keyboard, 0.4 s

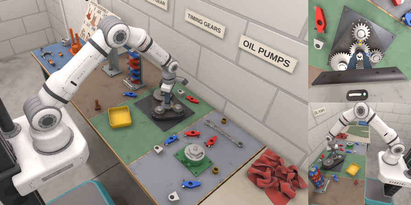R 84 919 1023, 0 100 0, -34 0 -94, 18. Base. Camera 1009, 1 68 73, 100 -1 0

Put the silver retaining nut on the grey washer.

> f3 e6 x18
